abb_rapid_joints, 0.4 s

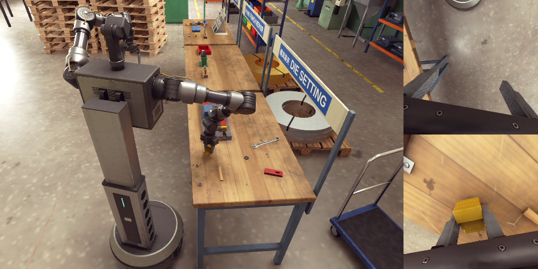R joints 57 71 -112 123 -46 -36 -26, 246 -415 54, 0 0 -100, -41 -91 0, 38. L joints 125 19 -126 83 -72 35 149, 589 229 447, 0 0 -100, 0 100 0, 110. Torso joints 929. Base. Camera -960 -649 1163, 76 18 -62, 24 -97 1
T_ROB_R: MoveAbsJ [57.1,71.2,-111.7,123.5,-46.3,-35.5,-26.2], vmax, fine, tool0;
T_ROB_R: g_MoveTo 37.9;
T_ROB_L: MoveAbsJ [125.0,19.2,-125.6,82.8,-71.9,35.3,148.9], vmax, fine, tool0;
T_ROB_L: g_MoveTo 110.0;
Set_torso [929.1];
Set_base [0.0,0.0,0.0];

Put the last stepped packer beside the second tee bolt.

T_ROB_R: MoveAbsJ [63.6,63.9,-107.1,118.0,-57.5,-28.7,26.9], vmax, fine, tool0;
T_ROB_R: g_MoveTo 29.9;
T_ROB_L: MoveAbsJ [124.9,19.4,-125.6,83.1,-71.8,35.1,149.0], vmax, fine, tool0;
Set_torso [930.4];
